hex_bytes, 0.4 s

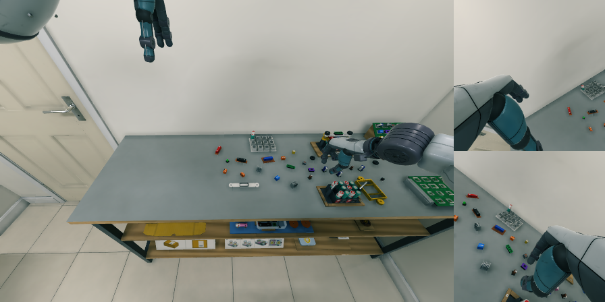R 407 492 425, -1 100 3, -16 -4 99, 16, tips 21 33 153, 23 84 155, 9 54 93. L -168 92 465, 0 100 0, 2 0 -100, 119, tips 21 14 152, 30 -130 154, 6 -130 154. Base. Camera 645, 0 70 72, 100 0 0

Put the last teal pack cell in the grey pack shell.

A37C2786E8237F9652DDF800800800800800800800800800800800800800800800000800800800800800800800800800800800800
